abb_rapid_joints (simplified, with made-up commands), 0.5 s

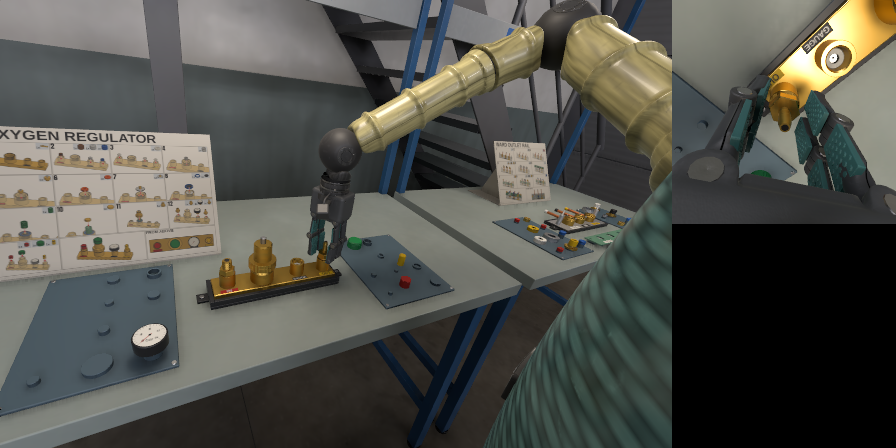R joints 121 36 44 118 -77 -56 -41, 641 -142 962, 0 1 -100, 94 33 0, 38. Torso joints 700. Camera 181 255 1334, 66 -60 -45, -61 -78 14
MoveAbsJ [121.5,35.7,43.9,118.0,-77.0,-55.8,-41.5], v10, fine, tool0;
g_MoveTo 37.7;
Set_torso [699.8];

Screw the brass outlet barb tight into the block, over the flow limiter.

MoveAbsJ [118.5,38.2,47.9,118.0,-79.2,-59.0,-100.5], v40, fine, tool0;
